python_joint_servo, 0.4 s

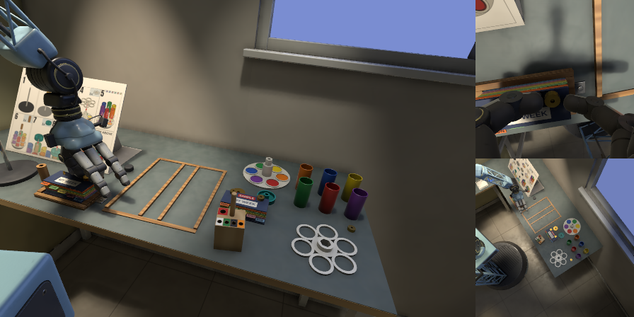R joints -46 53 -38 113 49 35 91, 625 151 854, -3 -8 -100, -42 -90 8, 25, tips 0 -27 158, 30 111 167, 0 21 161, -30 111 168. Torso joints 581. Camera 55 -239 1268, 88 -4 -48, 1 -100 9
arm.servo_j([-0.811, 0.927, -0.656, 1.968, 0.864, 0.604, 1.594])
arm.gripper.move(0.025)
arm.move_thumb(0.000, -0.027, 0.158)
arm.move_index(0.030, 0.111, 0.167)
arm.move_middle(0.000, 0.021, 0.161)
arm.move_ring(-0.030, 0.111, 0.168)
torso.move(0.581)

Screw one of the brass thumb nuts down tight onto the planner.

arm.servo_j([-0.683, 0.836, -0.467, 2.015, 0.666, 0.412, 0.932])
arm.gripper.move(0.024)
arm.move_thumb(0.000, -0.025, 0.158)
arm.move_index(0.030, 0.124, 0.157)
arm.move_middle(0.000, 0.023, 0.160)
arm.move_ring(-0.030, 0.124, 0.158)
